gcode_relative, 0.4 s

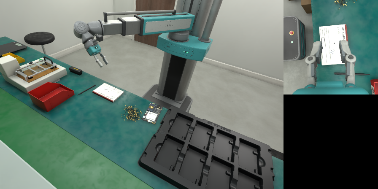R 621 -197 930, 3 71 -70, 100 -5 0, 28. Camera 1171 316 1348, -69 -34 -64, -50 86 8

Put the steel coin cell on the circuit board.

G91 G1 X0.4 Y0.0 Z-40.0
